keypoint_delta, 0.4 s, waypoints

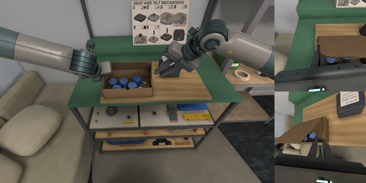R 100 368 473, -47 81 36, 84 53 -10, 20. L -173 408 511, -2 72 69, 99 -9 13, 3. Base. Camera 550, -1 72 69, 100 1 0

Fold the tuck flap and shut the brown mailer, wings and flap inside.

R532506525449461460440482450 L500502502505502498496503497 B500500500
